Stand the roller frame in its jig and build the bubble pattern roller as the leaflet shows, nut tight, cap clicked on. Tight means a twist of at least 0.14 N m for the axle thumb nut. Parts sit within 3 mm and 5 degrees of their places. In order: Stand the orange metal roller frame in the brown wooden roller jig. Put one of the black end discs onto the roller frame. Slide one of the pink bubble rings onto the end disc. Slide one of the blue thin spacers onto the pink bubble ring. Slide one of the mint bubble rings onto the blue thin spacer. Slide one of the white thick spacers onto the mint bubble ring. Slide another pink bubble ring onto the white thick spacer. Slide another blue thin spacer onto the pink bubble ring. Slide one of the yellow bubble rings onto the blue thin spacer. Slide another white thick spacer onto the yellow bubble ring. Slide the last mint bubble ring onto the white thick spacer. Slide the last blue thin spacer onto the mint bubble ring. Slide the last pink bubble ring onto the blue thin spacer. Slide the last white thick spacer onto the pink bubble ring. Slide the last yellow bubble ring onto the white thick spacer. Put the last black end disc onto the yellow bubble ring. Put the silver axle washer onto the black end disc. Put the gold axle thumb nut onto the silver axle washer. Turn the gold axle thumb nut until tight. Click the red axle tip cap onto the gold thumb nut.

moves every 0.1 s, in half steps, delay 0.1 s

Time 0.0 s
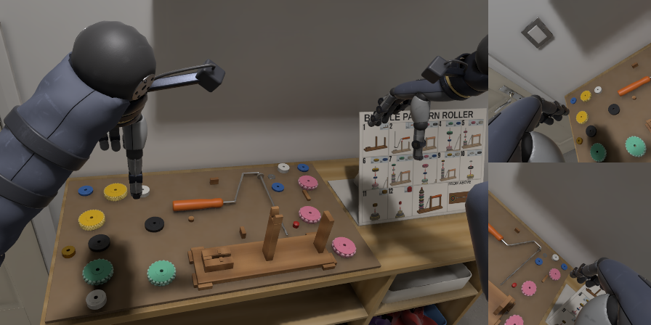C535 R579581394500600500461500592096t515488623i521606624m504606625r487607622l472604602e659533332 L466583358500600500538500408096t515512623i521394624m504394625r487393622l472396602e432588294

hold
R500494500 L500494500
R500482500e500482500 L500482500e500482500
R500466500e500464500 L500466500e500466500
R501452498e500454500 L501452498e500454500
R501444498e499454498 L501446498e501450502
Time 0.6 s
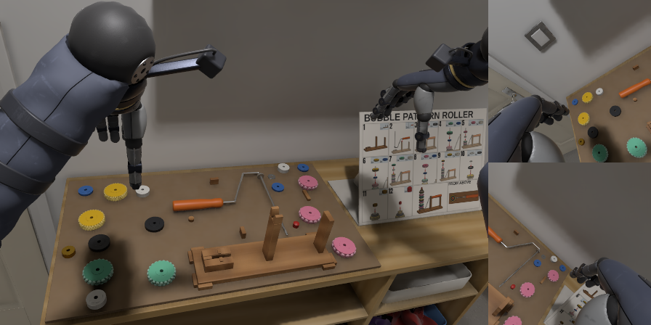C535 R579576394500600500461500592096t515488623i521606624m504606625r487607622l472604602e659529331 L466577358500600500538500408096t515512623i521394624m504394625r487393622l472396602e432584294

R500450500e499456498 L500450500e501454502
R500458500e500460500 L500458500e500458500
R500462500e502460501 L500460500e500460500
R500460500e500458500 L500460500e500458500
R500466500e499460502 L500466500e499464498
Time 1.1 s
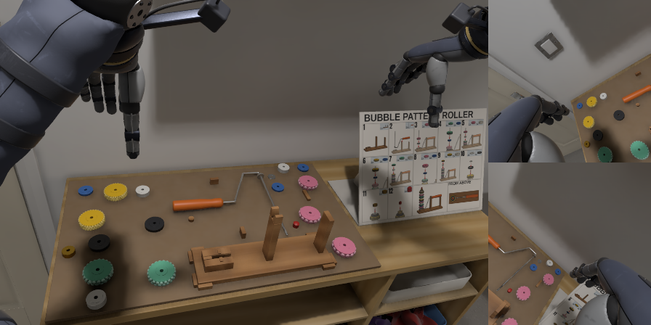C535 R579563394500600500461500592096t515488623i521606624m504606625r487607622l472604602e659518331 L466565358500600500538500408096t515512623i521394624m504394625r487393622l472396602e432572294

R500480500e501470502 L500480500e497476495
R500494500
hold
L500500500
hold
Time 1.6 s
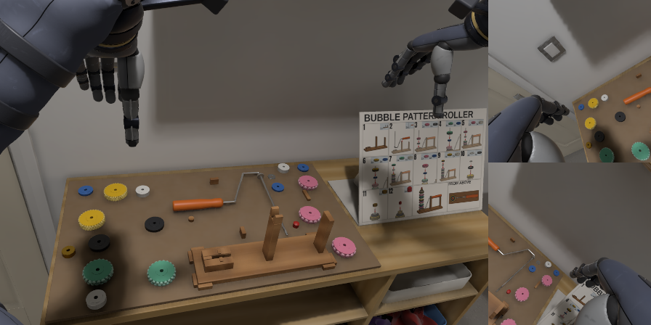C535 R579560394500600500461500592096t515488623i521606624m504606625r487607622l472604602e659512332 L466562358500600500538500408096t515512623i521394624m504394625r487393622l472396602e431566294

hold
B501500495
B503500482
R502500501 B507500464
L503500505 B510500448
B512499438
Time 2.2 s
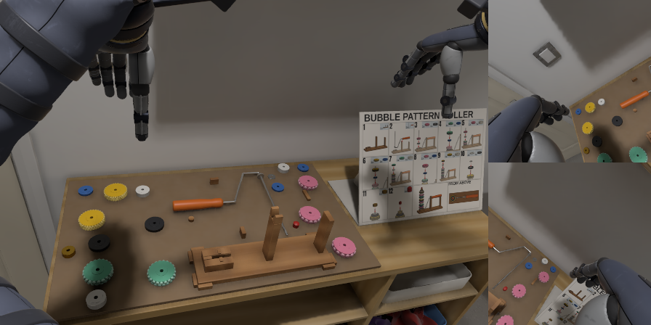C535 R585559394500600500466500594096t515488623i521606624m504606625r487607622l472604602e662512328 L470561363500600500534500406096t515512623i521394624m504394625r487393622l472396602e433566301

R506502503 L505500505 B512499432
B512499432
B511499438
B510499448
L498500498 B507500463
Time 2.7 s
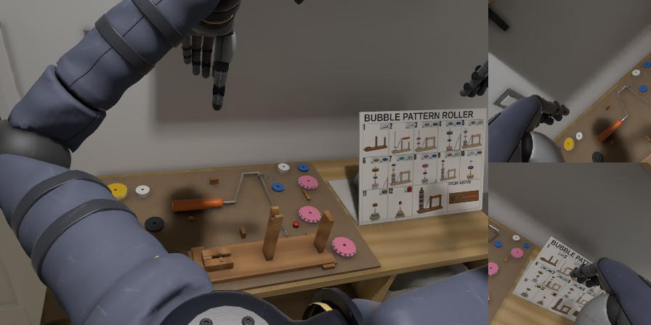C535 R615560391500600500489500599096t515488623i521606624m504606625r487607622l472604602e674512308 L497561389500600500511500401096t515512623i521394624m504394625r487393622l472396602e445566337

R496498500 L496500498 B504500481
hold
R494498497 L493498495
R496498498
L500500500
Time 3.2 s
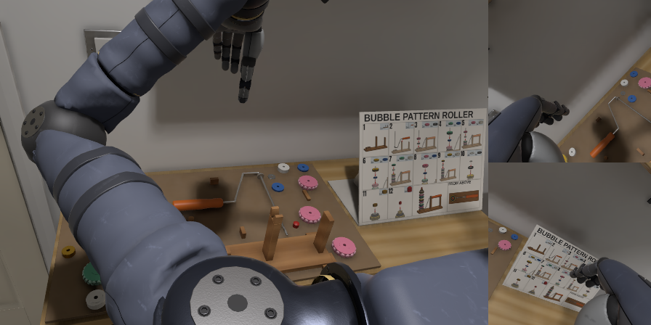C535 R623560389500600500496500600096t515488623i521606624m504606625r487607622l472604602e676512302 L505561395500600500504500400096t515512623i521394624m504394625r487393622l472396602e450566347

hold
hold
hold
hold
hold
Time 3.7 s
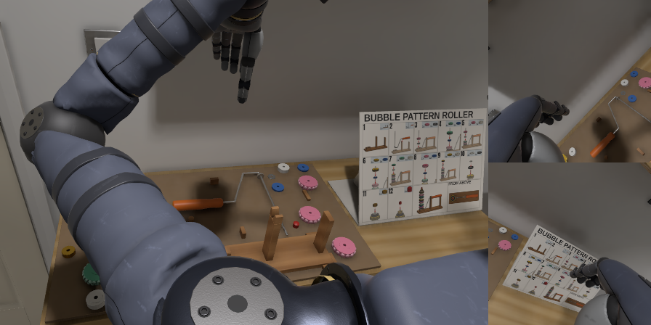C535 R623560389500600500496500600096t515488623i521606624m504606625r487607622l472604602e676512302 L505561395500600500504500400096t515512623i521394624m504394625r487393622l472396602e450566347

R504498500
R514498501502502504500
R526494500503504508500
R538492496503506510500e524522476
R548494495505508514500e527530467
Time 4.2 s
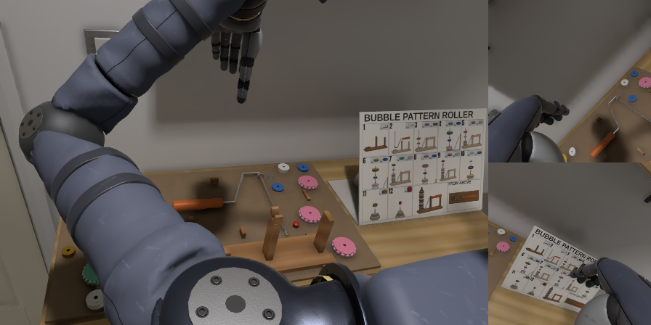C535 R626559389497600501497499600096t515488623i521606624m504606625r487607622l472604602e679514301 L505561395500600500504500400096t515512623i521394624m504394625r487393622l472396602e450566347

R554494495508508517500e535542465
R558498495508506519500e541556464
R558504497508506523500e543568466
R554512497509504527500e544580472
R546520500507500529500e542592480
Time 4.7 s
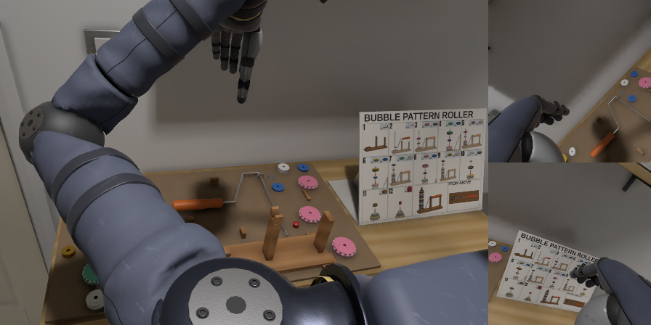C535 R639558389481598508505493600096t515488623i521606624m504606625r487607622l472604602e688527292 L505561394500600500504500400096t515512623i521394624m504394625r487393622l472396602e450566347

R532528503507496529500e537600490
R513534509509492531500e530606501
R492536517509488531500e522608520
R472540523505484530500e516606537
R454540526503480528500e505604554
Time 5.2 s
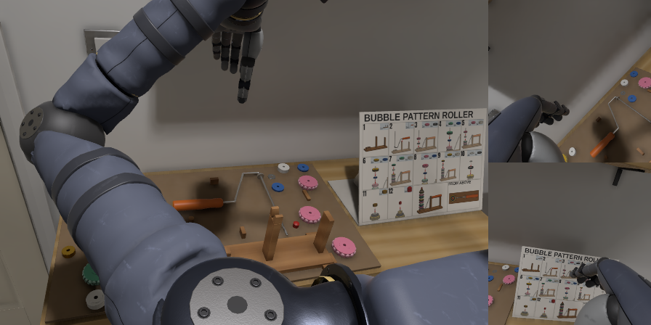C535 R644565390453587513503486599096t515488623i521606624m504606625r487607622l472604602e697554291 L505561394500600500504500400096t515512623i521394624m504394625r487393622l472396602e450566347

R433538530502476524500e494594569
R410530531504472520500e483580580
R390518528505468516500e474562591
R378510524505466512500e465548598
R371502516507464507500e457534600
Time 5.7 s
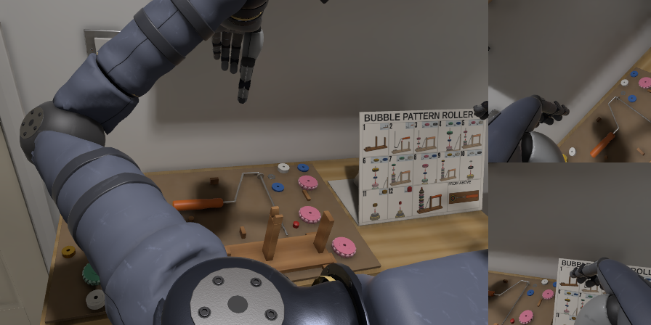C535 R624573397434575502482482597096t515488623i521606624m504606625r487607622l472604602e695577310 L505561394500600500504500400096t515512623i521394624m504394625r487393622l472396602e450566347

R368496506510464503500e455516595
R371492498510464499500e452502589
R377490492510466495500e452490583
R388490484509470493500e453484573
R400492481511472491500e456480562
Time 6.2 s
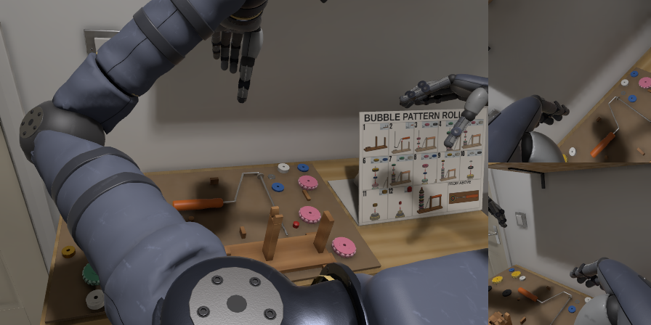C535 R590572398436575485451476584096t515488623i521606624m504606625r487607622l472604602e682581335 L505561395500600500504500400096t515512623i521394624m504394625r487393622l472396602e450566347

R414492480509476491500e457478554
R430494481509480491500e462480544
R448496483507484493500e469482533
R463498487506490495500e482482520
R479498492504494498500e489490511
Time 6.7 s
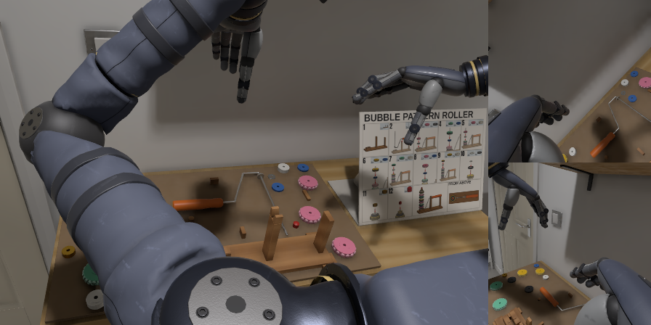C535 R569571393446582478433474569096t515488623i521606624m504606625r487607622l472604602e671576349 L505561394500600500504500400096t515512623i521394624m504394625r487393622l472396602e450566347

R491498495
R500500498500500500500
hold
hold
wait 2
Li501500500m501500500r500516501l500505502
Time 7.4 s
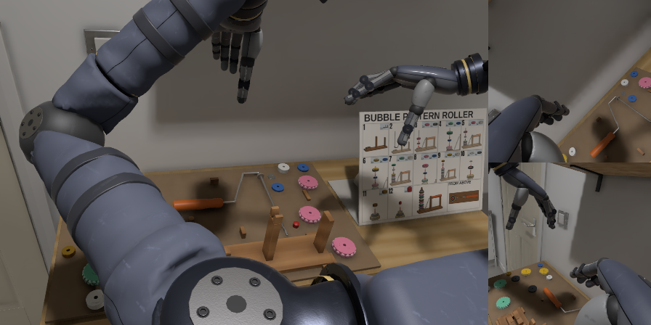C535 R566571392448583478431474567096t515488623i521606624m504606625r487607622l472604602e670574350 L505561394500600500504500400096t515512623i521394624m504394625r487393622l472396602e450566347

R500500500 Li502500500r500543492l502529507
Li502500500m502500500r502562465l506558491
Lr503547448l507558463
Ll505531455
Lr501503481l501506468
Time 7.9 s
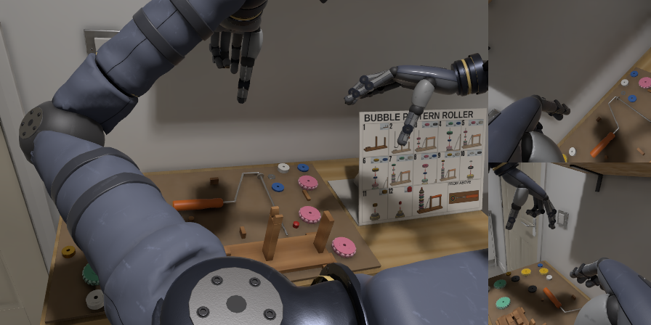C535 R566571392448583478431474567096t515488623i521606624m504606625r487607622l472604602e670574350 L505561394500600500504500400096t515512623i523394624m506394625r490460579l479461581e450566347

hold
L500502500t500498501i500504501m500502500r500499496l500500495
L499516508t500489501i500514501m500511500e491502493
L496538518500498498500t500489501i501514501m500512500e478502482
L491562531500496498500t500487500i501511500m500512500e467506471
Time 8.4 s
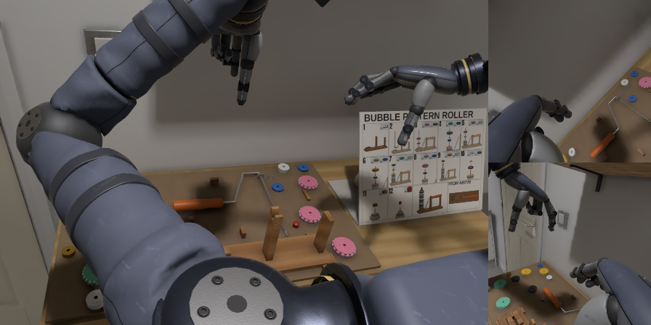C535 R566571392448583478431474567096t515488623i521606624m504606625r487607622l472604602e670574350 L505564396500600500504500400088t515505624i523405626m506401625r490460567l478461560e449567346

L490580541502494498500t500488500i500511500m500512500e473520474
L488588545502494496500t500487500i500511500m500512500
L490592545502494496500t500493500i500510500m500512500
L490592545502494496500t500495500i500505500m500505500
L490590545502492498500t500496500i500503500m500505500
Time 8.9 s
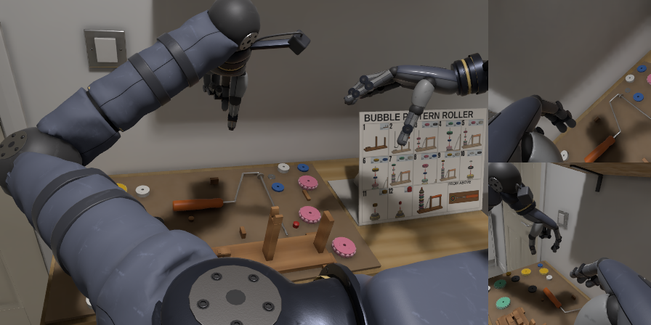C535 R566571392448583478431474567096t515488623i521606624m504606625r487607622l472604602e670574350 L502586407503600501509500400054t515489624i524421626m506419625r490460567l478461559e444573341

L490590545504492498500
L492592543504492496500t500499500i500502500m500501500
L494594541502492496500t500489499i499506499m500506499r500500498l500499499
L494594539502490496500t500499500i500501500m500501500r500500499l501500500
L495594537503490494500t499500500i500498500
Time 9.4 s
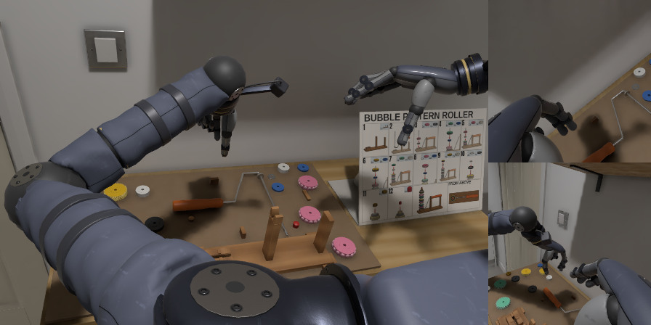C535 R566571392448583478431474567096t515488623i521606624m504606625r487607622l472604602e670574350 L500610419506600502516501401041t515481624i523426625m506425625r490460566l478461559e445585339

L497596534503490494500t500503500m500497500r500500501l500500501
L497596532504490496500t500501500
L499596530504490496500
L500580520502492496500
L499558508
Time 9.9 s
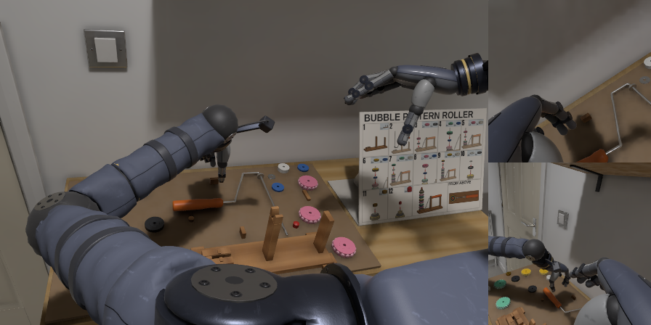C535 R566571392448583478431474567096t515488623i521606624m504606625r487607622l472604602e670574350 L499636427511599504525502403046t515483624i524423625m506422625r490460566l478461560e449597338

L500530502
hold
hold
L500500498
hold
L500514500502500498500
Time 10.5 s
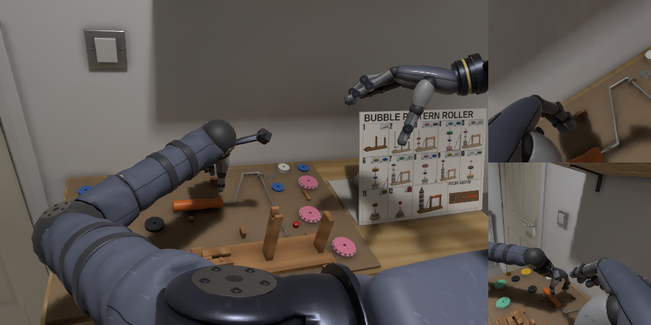C535 R566571392448583478431474567096t515488623i521606624m504606625r487607622l472604602e670574350 L499641428511599505526502403046t515483624i524423625m506422625r490460566l478461560e450600337

L500530500503500494500
L500546498503500490500
L500554498505500489500
L502560498503500492500e501520486
L502556500
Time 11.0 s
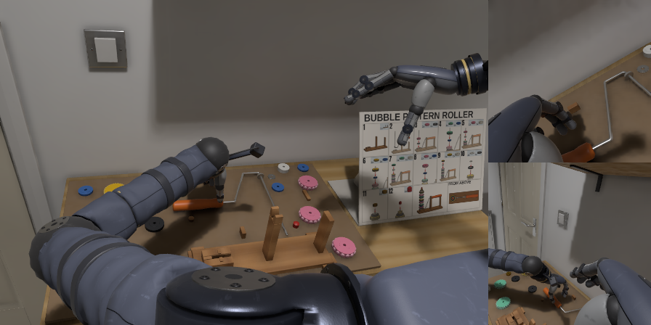C535 R566571392448583478431474567096t515488623i521606624m504606625r487607622l472604602e670574350 L499652428518598508526503404046t515483624i524423625m506422625r490460566l478461560e450604334

L500542500
L500528498
L500510500502500500500
hold
L500500500
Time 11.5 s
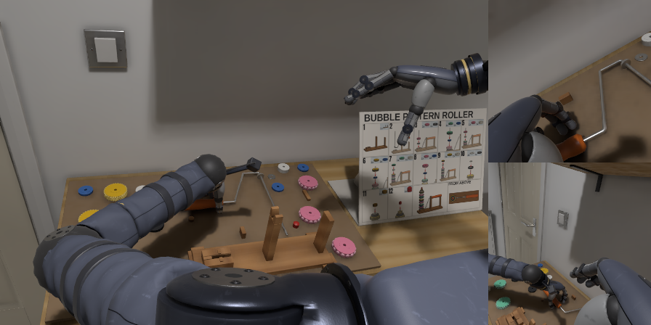C535 R566571392448583478431474567096t515488623i521606624m504606625r487607622l472604602e670574350 L500660428519598508526503403046t515483624i524423625m506422625r490460566l478461560e451608333

hold
Lt500497500i500503500m500502500
Lt500489500i500511500m500510500
Lt500488500i500512500m500511500
Lt500489500i500513500m500512500
Lt500492500i500506500m500505500
Lt500498500i500499499m500505500
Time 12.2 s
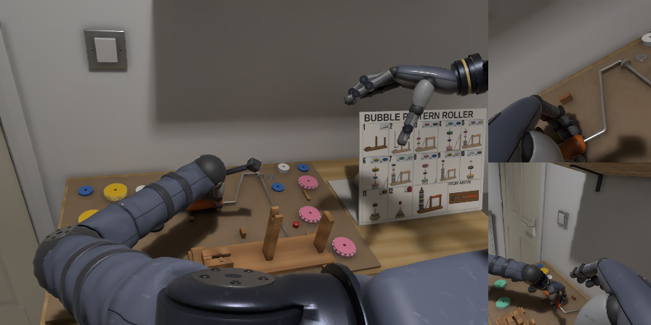C535 R566571392448583478431474567096t515488623i521606624m504606625r487607622l472604602e670574350 L500660428519598509526503404023t515472624i524435626m506434625r490460566l478461560e451608333

Lt500497499i499505499m500502500
Lt502481493i498513496m500509496r500500498l501500498
Lt504466485i497520493m499516492r500500497
Lt505461480i497522491m499519490l501500497
Lr500500497
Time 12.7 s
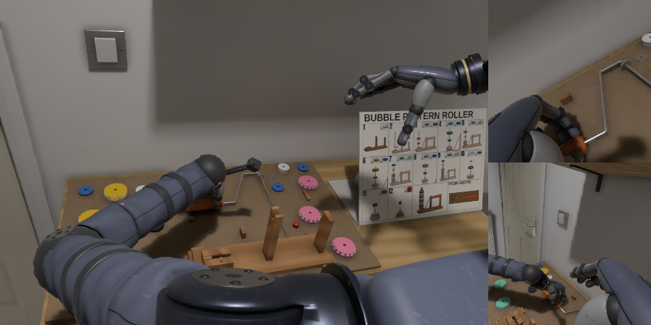C535 R566571392448583478431474567096t515488623i521606624m504606625r487607622l472604602e670574350 L500660428519598509526503404016t515469624i523438625m506437625r490460565l479461558e451608333

Lt505462481i496523491m499519491r500500497l501500497
Lt505465482i496522491m499518491r500500497
Lt505467485i497520492m500517492r500500497l500500498
Lt504471487i499518493m502514493r500500497l500500498
Lt502474490i498516495m501512495l500500498
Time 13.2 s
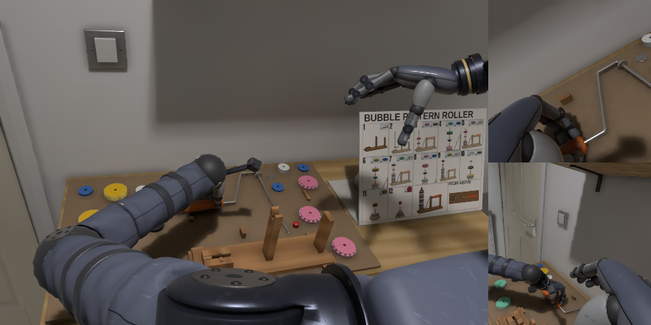C535 R566571392448583478431474567096t515488623i521606624m504606625r487607622l472604602e670574350 L500660428519598509526504404015t515468624i523438626m505438625r491460560l479461555e451608333

Lt502478492i499514495m500510496r500499498l500499498
Lt501480493i499513496m500509496
Lt501483494i498511496m500508496r499499498l500499499
L502492500497502508500t501484495m500507497r499499499l500499499
L506480501496502516500t501482494
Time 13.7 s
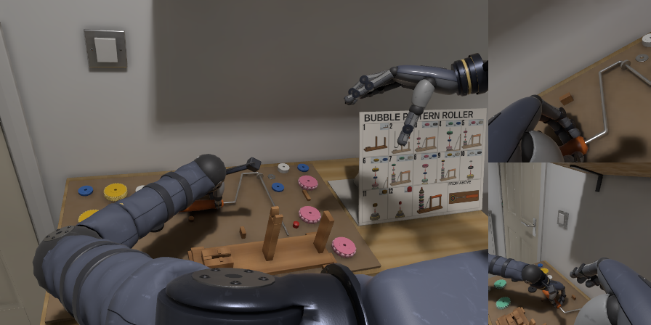C535 R566571392448583478431474567096t515488623i521606624m504606625r487607622l472604602e670574350 L499660428519598509526503404016t515469624i524438626m507438625r490459557l479460552e451608333

L513462507494502525500t501479492i498513496m499509496r500498499l500499499
L515454507491502533500t501489496i499505498m499504498
L517448510489502537500t501496499i500502500m500502500r500499500l500500501
L517448510490502539500t500512505i501493502m501494504r500502506l501502505
L519450512492504539500r500503510l501503508
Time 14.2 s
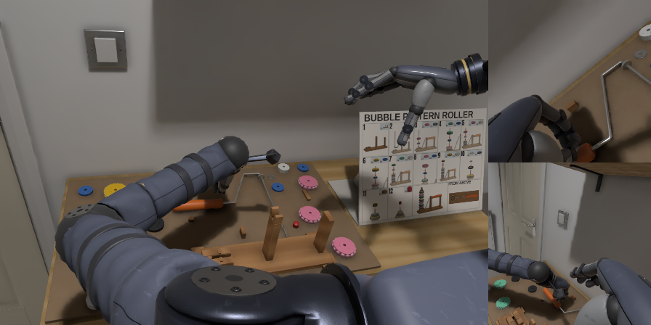C535 R566571392448583478431474567096t515488623i521606624m504606625r487607622l472604602e670574350 L501650429495600502524503403000t515456620i522446623m506445622r490457556l478458551e457603342

L519454514491506537500r500502508
L515472509494504523500
Lt500501500l500500501
hold
Lt500502500i500498500m500498500l500500501
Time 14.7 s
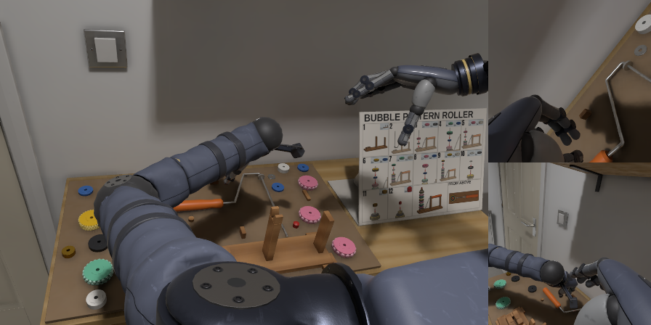C535 R566571392448583478431474567096t515488623i521606624m504606625r487607622l472604602e670574350 L504641431471596496520502402012t515467624i523440625m507440626r490460566l479461559e466597351

L496504496501500492500t500510500i500490500m500490500
L493510495504498482500t500516500i500483500m500484500
L489514491506498475500t500514500
L487516489508498473500
L485516491508498473500
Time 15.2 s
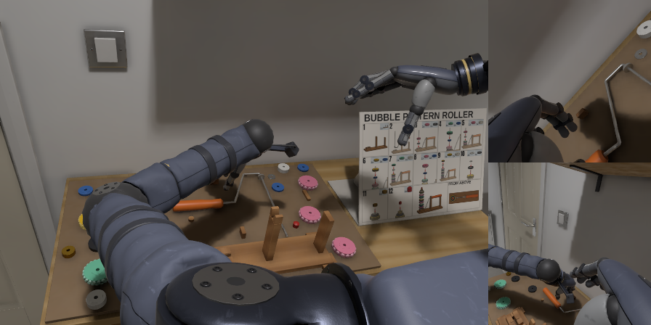C535 R566571392448583478431474567096t515488623i521606624m504606625r487607622l472604602e670574350 L503643430481598499521503402041t515481624i523425625m507425626r490460566l479461560e462599347

L487516491508498473500
L489516491506498473500
L487516491506498473500
L489524491506498473500
L489534491506498475500
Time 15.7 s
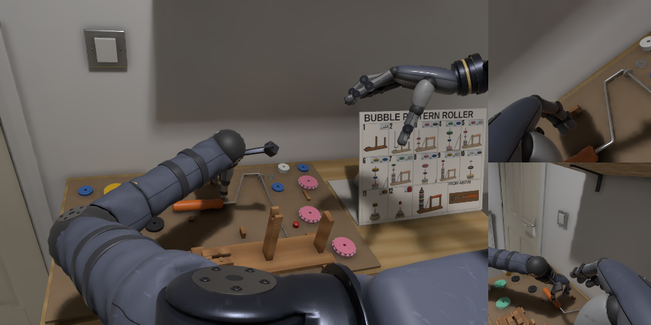C535 R566571392448583478431474567096t515488623i521606624m504606625r487607622l472604602e670574350 L501648428506600505524503403046t515484624i523422625m507423626r490460566l479461560e453604338

L491542495504498482500
L496546498
L498544500502500498500
L502536500e504508496
L500526498
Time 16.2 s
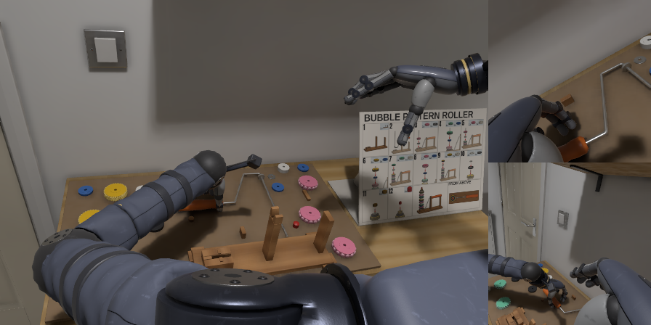C535 R566571392448583478431474567096t515488623i521606624m504606625r487607622l472604602e670574350 L500658427519598508525503403046t515484624i523422625m507423626r490460566l479461560e451609332

L500516498
L500510498
hold
Lm499499500
hold
Lt500498500i500501500m500501500
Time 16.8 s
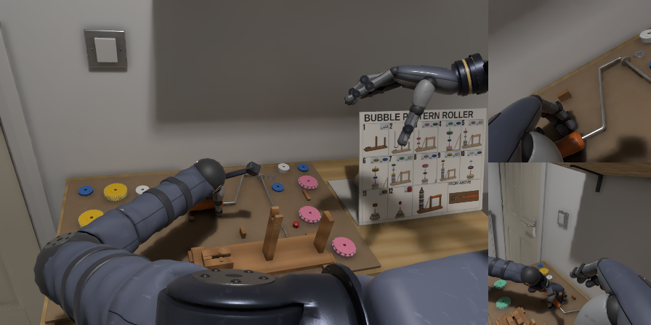C535 R566571392448583478431474567096t515488623i521606624m504606625r487607622l472604602e670574350 L500662427519598508525503403046t515484624i523422625m506423625r490460566l479461560e452609331

L498502500t500489500i500509500m500510500
L496498498t500488500i500511500m500512500
L496498498t500489500i500511500m500512500
Lm500502500
Lt502484495i499508498m500507497r500500499l500499498
L500498500t503470487i498514495m499514493r500500497l501500497
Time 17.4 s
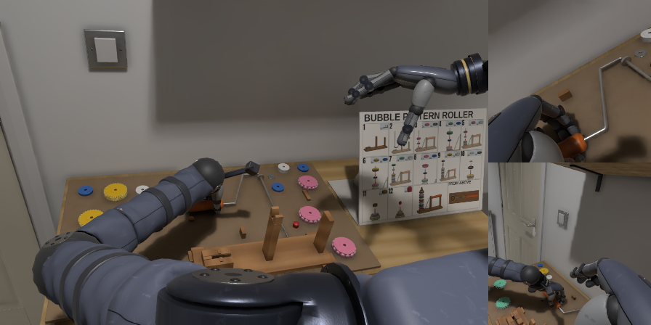C535 R566571392448583478431474567096t515488623i521606624m504606625r487607622l472604602e670574350 L499662427519598508525503403022t515471624i524434625m506435625r490460566l479461560e451609331

Lt505463481i498519492m499518491l501500497
Lt504466483m499517492r500500497l501499497
Lt505465482i497521492m499519491r500500497l501499497
Lr500500497
L502490500499500506500r500500497l500500498
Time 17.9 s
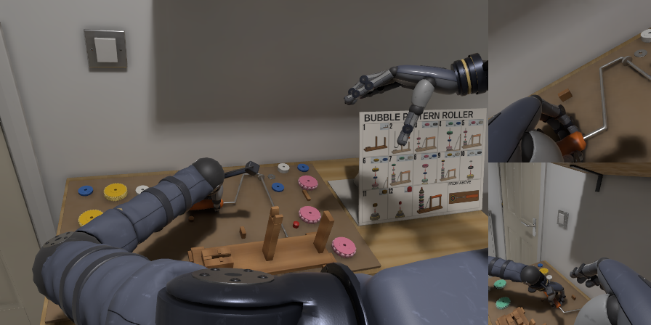C535 R566571392448583478431474567096t515488623i521606624m504606625r487607622l472604602e670574350 L499661427519598508525503403016t515467623i524435625m506436624r490460562l479460555e451609331

L504478502495502515500r500499497l500500498
L510462503494502525500
L515450507491500533500r500499498l500499498
L517446506489502537500
L517448508490502539500
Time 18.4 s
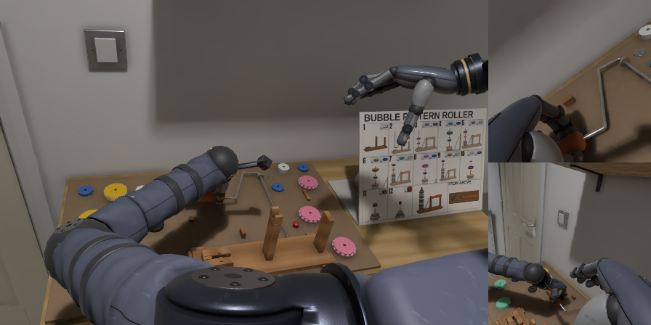C535 R566571392448583478431474567096t515488623i521606624m504606625r487607622l472604602e670574350 L500655427503600504524503403016t515467623i523435625m505437624r490459558l479460552e455606337

L517450510492504539500r499499499l500499499
L521452512492506539500
L523454514492506539500e551464549
L525456514491508537500t504465483r500498499e553462547
L526458516493508537500
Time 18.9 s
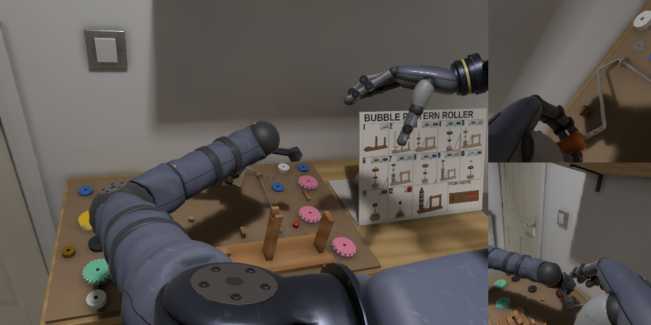C535 R566571392448583478431474567096t515488623i521606624m504606625r487607622l472604602e670574350 L504642430468595496519502402016t515467623i523435625m505437624r490458556l478458551e466598350

L527464513493510537500
L529468513494512539500
L532468515496512539500
L534472515497512536500
L533476513497514536500
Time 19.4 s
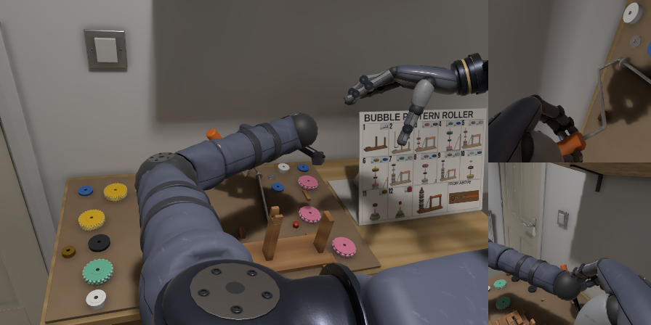C535 R566571392448583478431474567096t515488623i521606624m504606625r487607622l472604602e670574350 L510632434437578495509501400016t515467623i523435625m505437624r490457556l478458551e481591359

L531480509499516536500
L531482509501516534500
L531484507501518532500
L531482507501520532500
L522476502504526526500e496480504
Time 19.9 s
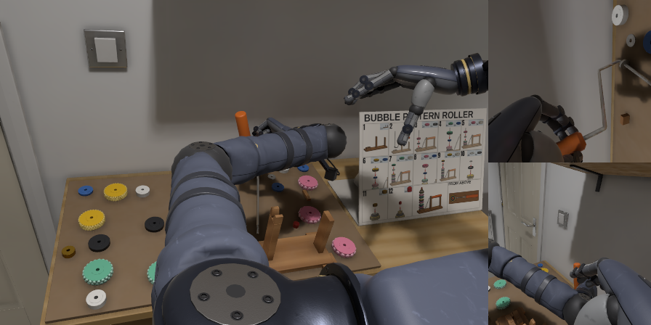C535 R566571392448583478431474567096t515488623i521606624m504606625r487607622l472604602e670574350 L517625437416553505495501400016t515467623i523435625m505437624r490457556l478458551e493587363

L512468499505532516500
L504466496505538508500
L502464496505538506500
L502464496505538506500
L504464496505538508500
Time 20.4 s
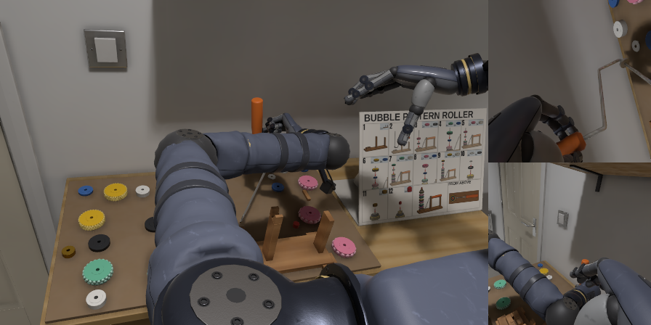C535 R566571392448583478431474567096t515488623i521606624m504606625r487607622l472604602e670574350 L521617439414539533465502406016t515467623i523435625m505437624r490457556l478458551e485582363

L504464496505538508500
L502464498505538506500t503465483m500518492
L500464496505538508500e444468481
L501466494503536510500
L503466492501536512500
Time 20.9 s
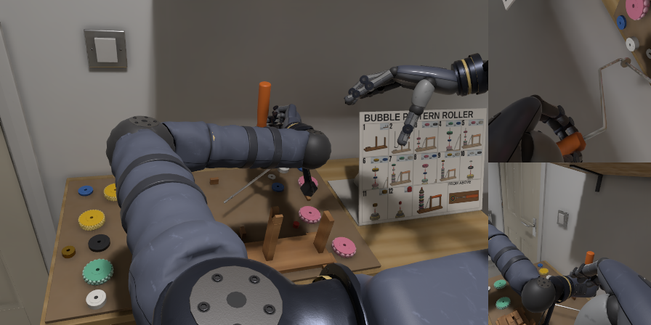C535 R566571392448583478431474567096t515488623i521606624m504606625r487607622l472604602e670574350 L522608439429532563435503424016t514467623i523435625m506437624r490457556l478458551e469575358

L505468487499536514500
L504472484496534516500
L506478477494530521500
L507480471492526525500
L509486467489522529500e489454491
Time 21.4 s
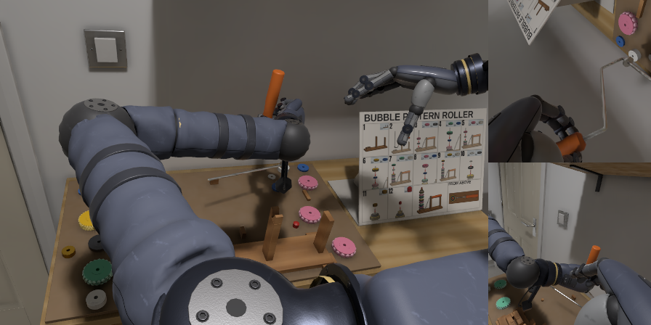C535 R566571392448583478431474567096t515488623i521606624m504606625r487607622l472604602e670574350 L524600436448524582415490449016t514467623i523435625m506437624r490457556l478458551e458567353

L511490465487518533500e495448494
L513494463487514533500
L512500461487512533500
L512500459485510536500
L510502457485506536500
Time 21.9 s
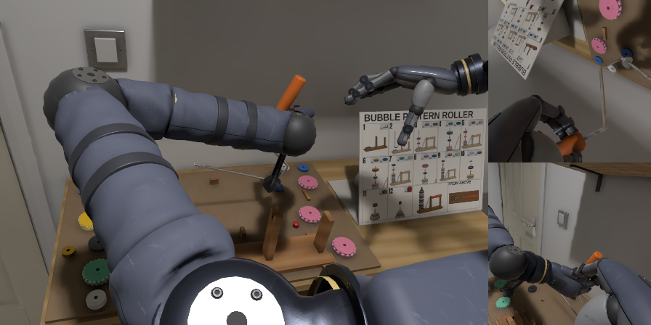C535 R566571392448583478431474567096t515488623i521606624m504606625r487607622l472604602e670574350 L528598426455520587415460466016t514467623i523435625m506437624r490457556l478458551e457556351

L512504457485504536500
L514506458485502536500
L514508458487502537500
L514512456487502537500e552466517
L514514454485502536500
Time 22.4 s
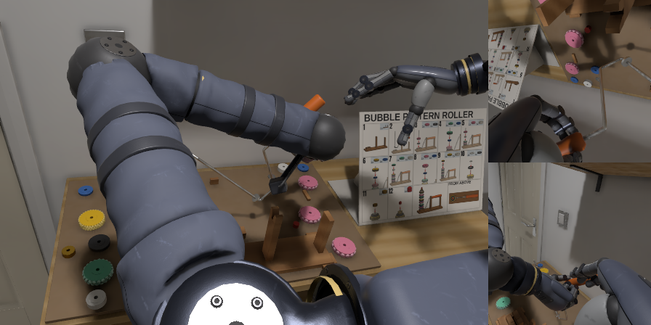C535 R566571392448583478431474567096t515488623i521606624m504606625r487607622l472604602e670574350 L531599415453516587432430476016t514467623i523435625m506437624r490457556l478458551e465547354

L514518454485500536500
L514522455487498537500
L514524455487498537500
L514526455487498537500
L514530453487498537500
